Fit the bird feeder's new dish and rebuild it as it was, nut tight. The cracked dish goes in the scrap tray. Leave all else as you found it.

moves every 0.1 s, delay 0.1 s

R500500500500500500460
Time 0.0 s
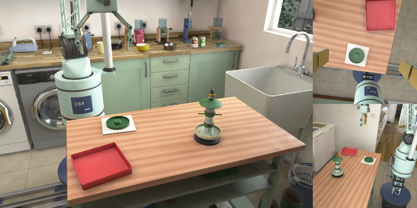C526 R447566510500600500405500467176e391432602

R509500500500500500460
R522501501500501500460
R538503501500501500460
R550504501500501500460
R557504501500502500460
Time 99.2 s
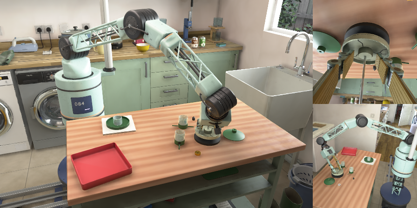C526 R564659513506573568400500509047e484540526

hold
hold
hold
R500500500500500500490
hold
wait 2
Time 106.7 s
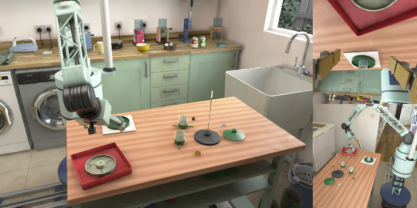C526 R445647496507574567400501509143e415492510

R505498557
R504503556
R504511555
R504518550
R503521539
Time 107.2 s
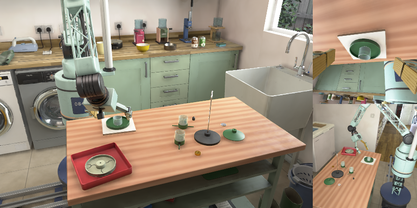C526 R447650524506574567400500509153e420484519

R502519526
R501512513
hold
hold
R500500500
R500502502
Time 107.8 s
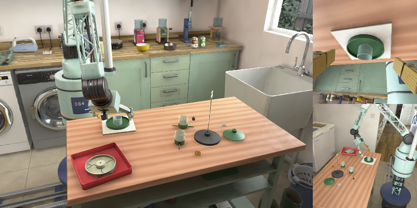C526 R447655531506573568400500509153e422486519

R501508508
R501515515
R502522521
R502524522
R502520519
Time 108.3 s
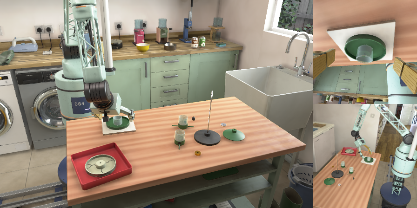C526 R448662538506573568400500509153e427490517

R501514513
R501507506
hold
R500500500
hold
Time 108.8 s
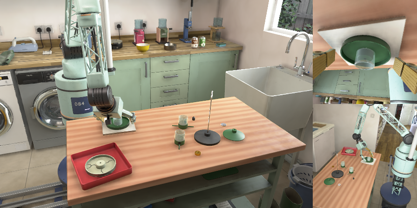C526 R448667543506573568400500509153e429492516

R500500500500500500466
hold
hold
hold
hold
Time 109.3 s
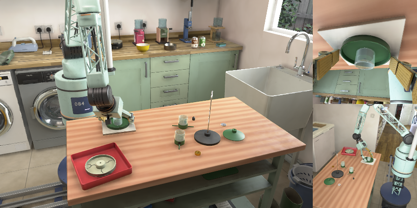C526 R448667543506573568400500509126e429492516

hold
hold
hold
R501486500500500500490
R504471499
R512457497
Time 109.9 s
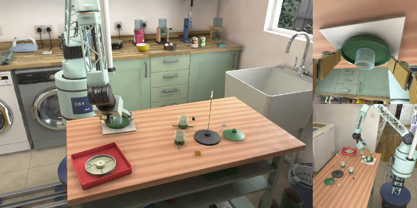C526 R449662543506573568400500509125e427488519

R523454494
R533455491
R539458490
R543463489
R546465489
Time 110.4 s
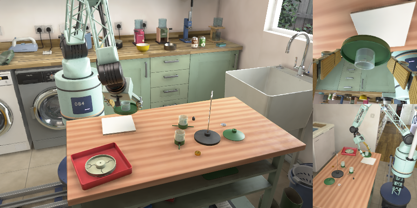C526 R465640538505574567400499508125e431475534

R548468488
R549470488
R550472488
R550473487
R551474487
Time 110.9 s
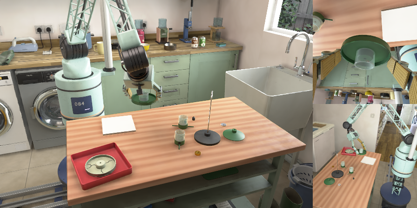C526 R490624532504574567400499508125e439475540

R551475487
R552476487
R552476487
R553477487
R553478487
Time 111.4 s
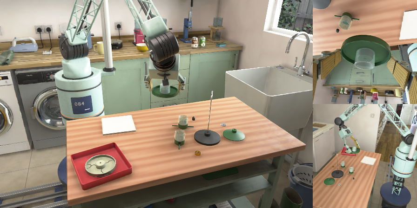C526 R516611526504574567400498508125e450480542

R553479487
R553480487
R554481486
R555483486
R556486486
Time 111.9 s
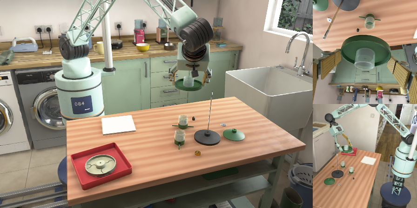C526 R543600519504574567400498508125e463493540

R555491487
R547502488
R536512491
R521518495
R508517498
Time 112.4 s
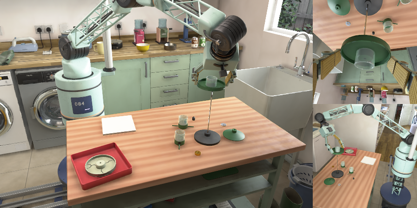C526 R564601514504573568400499508125e476512535

R501510500
R500503499
hold
hold
R500502500
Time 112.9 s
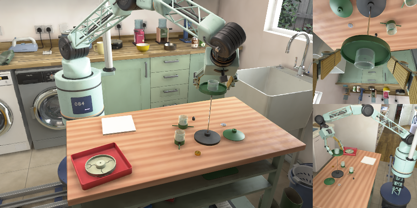C526 R565604514506573568400500509125e476512535

R499503500
R499504499
R500504499
R500505500
R500505500
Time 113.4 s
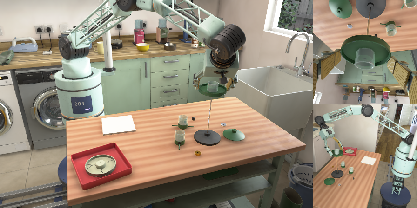C526 R564606514506573568400500509125e476513534

R500503500
hold
hold
R500512500
R500526500
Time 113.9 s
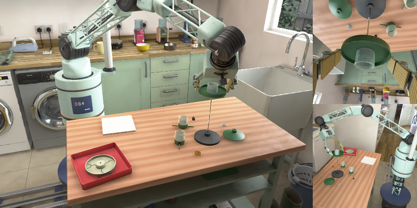C526 R564608514506573568400500509125e477514534

R500539500
R500543500
R500544500
R500544500
R500544499
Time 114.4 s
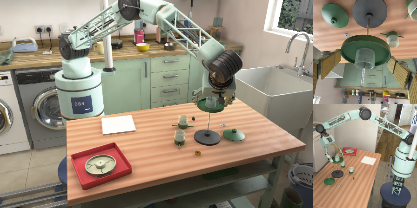C526 R564630514506572569400500509125e480524531

R500545500
R500544500
R500544500
R500542499
R500538500
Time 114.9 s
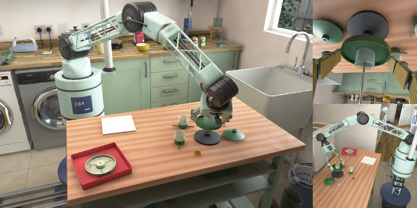C526 R564653514506572569400500509125e484536527

R500528500
R500518500
R500509499
hold
hold
